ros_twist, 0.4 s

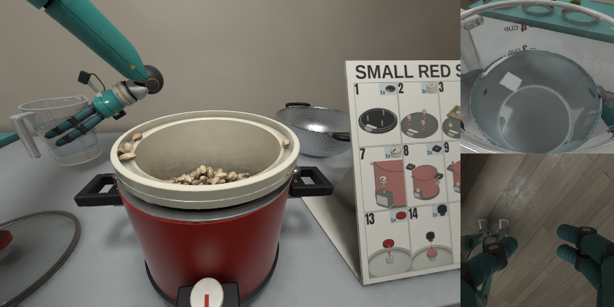R 437 -380 311, -1 -5 -100, 7 -100 5, 40, tips 0 -29 146, 12 28 147, -12 28 146. L 171 648 113, -85 29 -43, 32 95 0, 102, tips 0 60 146, 12 -59 147, -12 -59 147. Base. Head 46 29. Camera 171 66 272, 61 63 -48, 72 -70 0

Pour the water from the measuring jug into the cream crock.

right_twist: {linear: {x: 0.000, y: 0.000, z: 0.000}, angular: {x: 0.00, y: 0.00, z: 0.00}}
right_gripper: {position: 0.040}
right_thumb: {thumb_x: 0.000, thumb_y: 0.000, thumb_z: 0.000}
right_index: {index_x: 0.000, index_y: 0.000, index_z: 0.000}
right_middle: {middle_x: 0.000, middle_y: 0.000, middle_z: 0.000}
left_twist: {linear: {x: -0.066, y: -0.140, z: 0.052}, angular: {x: -0.01, y: 0.00, z: 0.70}}
left_gripper: {position: 0.087}
left_thumb: {thumb_x: 0.000, thumb_y: 0.000, thumb_z: 0.000}
left_index: {index_x: 0.000, index_y: 0.000, index_z: 0.000}
left_middle: {middle_x: 0.000, middle_y: 0.000, middle_z: 0.000}
cmd_vel: {linear: {x: 0.000, y: 0.000}, angular: {z: 0.000}}
head: {pan: 0.00, tilt: 0.00}
